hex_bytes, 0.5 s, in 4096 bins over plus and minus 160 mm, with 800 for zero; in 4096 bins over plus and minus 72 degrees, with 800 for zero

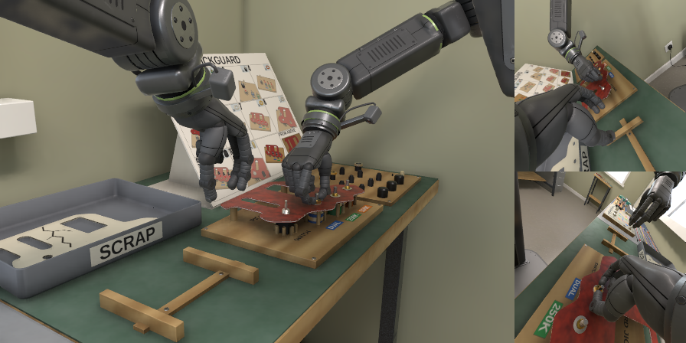R 95 244 697, 11 99 -10, -64 0 -76, 3, tips 15 27 89, 15 50 91, 5 36 59, -8 34 53, -18 33 48. L -38 164 532, 0 100 0, -52 0 -85, 40, tips 13 -13 104, 20 -66 105, 6 -65 105, -8 -34 56, -18 -33 50. Base. Camera 273, 0 26 96, 100 -1 0

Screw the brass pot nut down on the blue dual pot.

80880D7EB85B80F5A9E9F7F47BC8067F784380C80180181F8018008207F57F68188027FC80080080080082F800800800800800800800800800800800800800800800800800800
